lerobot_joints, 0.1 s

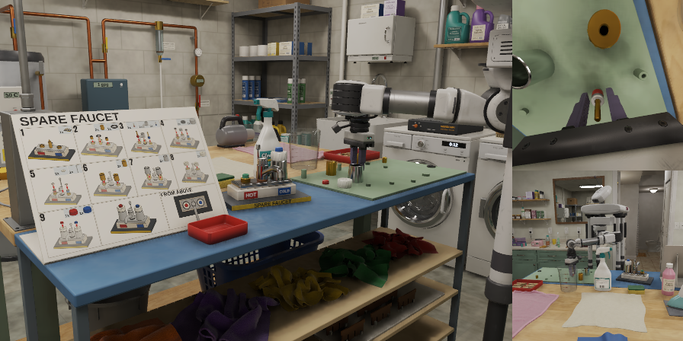R joints -43 93 94 99 87 86 42, 756 -61 898, 0 0 -100, 99 -15 0, 32. Torso joints 651. Base. Camera -339 1082 1208, 82 -54 -21, -55 -84 1
{"j1.pos": -42.7, "j2.pos": 93.1, "j3.pos": 94.1, "j4.pos": 99.1, "j5.pos": 87.5, "j6.pos": 85.6, "j7.pos": 42.1, "grip.pos": 29, "t1.pos": 650.8, "forward.pos": 0.0, "left.pos": 0.0, "turn_left.pos": 0.0}

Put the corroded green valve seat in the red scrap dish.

{"j1.pos": -42.9, "j2.pos": 95.4, "j3.pos": 91.6, "j4.pos": 99.2, "j5.pos": 84.8, "j6.pos": 87.7, "j7.pos": 42.3, "grip.pos": 29, "t1.pos": 650.9, "forward.pos": -0.1, "left.pos": 0.0, "turn_left.pos": 0.0}
